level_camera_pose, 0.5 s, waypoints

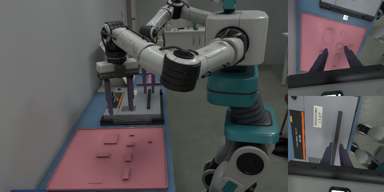R 6 419 1188, 0 100 0, 100 0 -4, 23. L -94 366 861, 1 100 0, 94 -1 33, 60. Base. Camera 503, -1 35 94, 100 4 0
R502605547500600500600500496023 L477592465501600500594499533060 B500500500

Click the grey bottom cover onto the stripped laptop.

R513585559500600501600500496023 L477591465
